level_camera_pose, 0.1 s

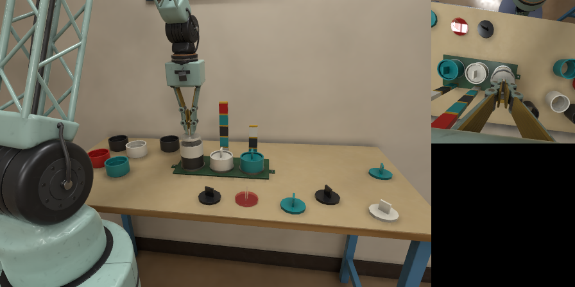R -107 341 949, 0 100 0, -98 0 18, 5. Base. Camera 1289, -1 39 92, 100 3 0
R473585487500600500402500518005 B500500500

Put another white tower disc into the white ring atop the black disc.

R473586487500600500402500518000
